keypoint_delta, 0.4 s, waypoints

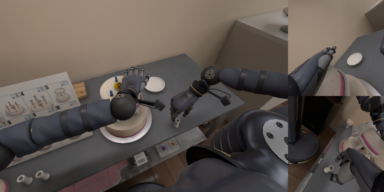R 159 508 317, 0 100 0, -91 1 -41, 26, tips 15 18 124, 15 75 126, 7 43 74, -10 40 66, -22 39 60. L -25 416 394, 4 89 46, -10 46 -88, 30, tips 55 -104 75, 26 -143 97, 4 -153 102, -17 -145 97, -40 -123 85. Base. Head -35 49. Camera 584, 0 75 66, 100 0 0

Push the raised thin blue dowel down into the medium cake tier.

R500500501503499502495499498t500500500i500500500m500500500r500500500l501500500 L498520500503501500503495507r500500500 B500500500
